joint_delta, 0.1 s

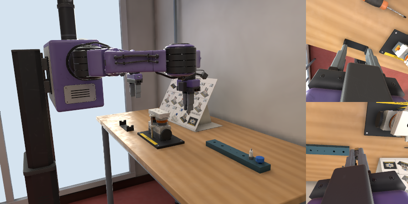R joints 90 47 89 105 -56 -108 -101, 494 -174 176, 0 0 -100, -22 97 -1, 10. L joints 127 64 49 123 -54 -91 88, 422 258 181, 0 0 -100, 16 -99 0, 50. Torso joints 796. Base. Camera -106 -1069 416, 43 88 -19, 90 -44 -4

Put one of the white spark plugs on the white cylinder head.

R483411534518512464320490 L501499500499503498501500 T499 B500500500
